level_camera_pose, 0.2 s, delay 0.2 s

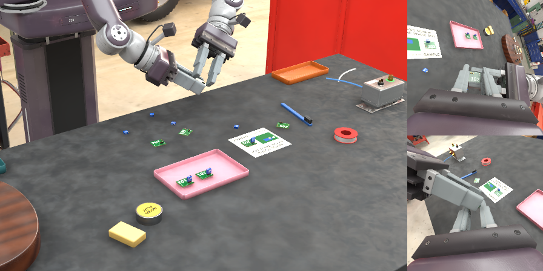R -4 611 1379, 84 54 11, 12 1 -99, 24. L 12 589 1379, -25 55 -79, -83 -54 -12, 29. Camera 1585, 1 48 88, 100 -2 0
R499653595584554511512501401024 L503647595475555421417446488029

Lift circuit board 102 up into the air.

R499653595584554510511501401000 L503647595475555421417446489044
